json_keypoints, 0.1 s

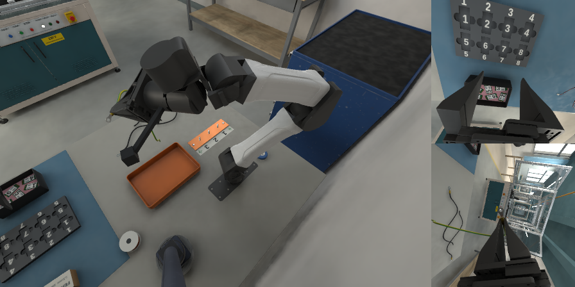R 247 -94 340, 88 37 -28, 11 41 90, 6. L 399 297 105, -6 2 -100, 2 100 2, 75. Camera -108 -49 635, 41 -39 -82, -69 -73 0
{"right": {"points": [141.1, -138.5, 373.6, 245.7, -99.0, 327.9, 248.6, -88.2, 351.5]}, "left": {"points": [406.1, 295.0, 224.8, 400.0, 344.9, 106.0, 398.2, 249.9, 104.2]}}

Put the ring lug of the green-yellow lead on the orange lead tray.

{"right": {"points": [113.0, -138.6, 371.1, 219.1, -97.9, 331.1, 221.0, -89.8, 349.3]}}
